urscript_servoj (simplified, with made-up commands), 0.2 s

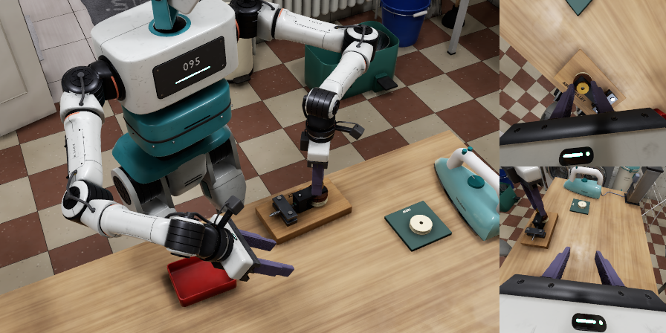R joints 74 30 -47 60 -83 86 -55, 625 -130 1060, 13 69 -71, 98 -18 0, 62. L joints 83 35 -80 101 -94 97 108, 455 141 956, 0 0 -100, 68 -74 0, 41. Torso joints 382. Base. Camera 1206 -596 2078, -57 41 -71, 61 79 -4
right: servoj([1.2941, 0.5256, -0.8199, 1.0495, -1.4487, 1.5086, -0.9562])
right: rq_move(131)
left: servoj([1.4554, 0.6152, -1.3959, 1.7705, -1.6406, 1.6949, 1.8869])
left: rq_move(173)
set_torso([0.382])
set_base([0.000, 0.000, 0.0000])

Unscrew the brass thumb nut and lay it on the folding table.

left: servoj([1.4600, 0.6150, -1.4018, 1.7700, -1.6378, 1.6919, 1.4076])
